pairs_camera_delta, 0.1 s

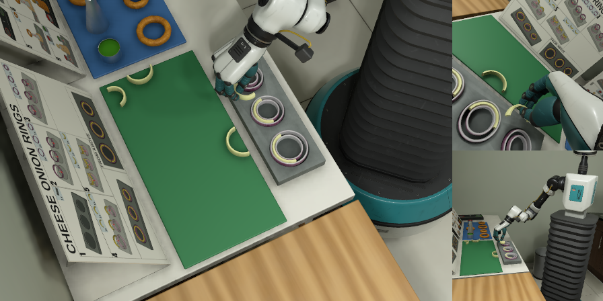R 21 -123 1368, -1 43 90, -82 51 -26, 0, tips 15 40 124, 24 54 125, 6 54 125, -10 42 56, -22 41 51. Base. Camera 2065, 1 -42 -91

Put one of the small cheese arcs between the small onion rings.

position x=+6 y=-41 z=+27 rotation rx=+0.4 ry=+7.2 rz=+14.3 thumb thumb_x=+1 thumb_y=+11 thumb_z=-4 index index_x=-2 index_y=-6 index_z=-2 middle middle_x=+0 middle_y=-5 middle_z=-3 ring ring_x=+0 ring_y=+0 ring_z=+0 little little_x=+1 little_y=-1 little_z=+1 | base forward=+0 left=+0 turn_left=+0.0
